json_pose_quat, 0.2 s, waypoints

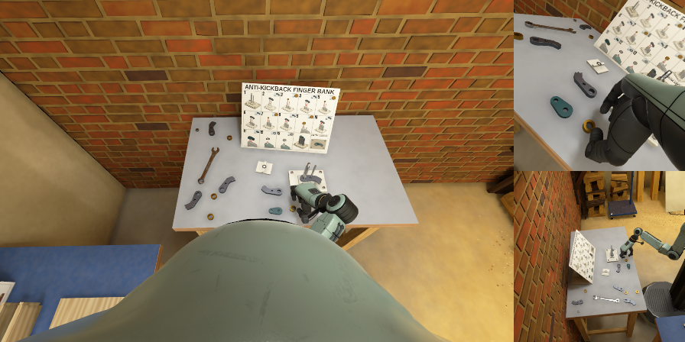R 463 -137 881, -4 16 -99, 94 33 2, 18, tips 22 30 129, 23 82 130, 8 52 90, -13 49 79. Base. Camera 99 3 1709, 53 3 -85, 5 -100 0
{"arm": {"position": [0.463, -0.137, 0.881], "rotation": [0.063, -0.577, -0.812, -0.055], "gripper": 0.018, "thumb": [0.022, 0.030, 0.129], "index": [0.023, 0.082, 0.130], "middle": [0.008, 0.052, 0.090], "ring": [-0.013, 0.049, 0.079]}, "base": [0.000, 0.000, 0.000]}

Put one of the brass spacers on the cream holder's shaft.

{"arm": {"position": [0.463, -0.136, 0.867], "rotation": [0.061, -0.573, -0.816, -0.052], "middle": [0.008, 0.052, 0.089]}}
